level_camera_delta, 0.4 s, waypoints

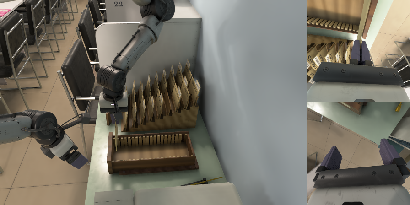R -244 582 496, 29 92 26, 66 0 -75, 94. L -134 590 668, -1 100 0, -100 -1 -10, 3. Base. Camera 780, 1 61 79, 100 -1 0

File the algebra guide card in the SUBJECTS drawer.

R501500500500500500500 L492520492500500499497 B500500500
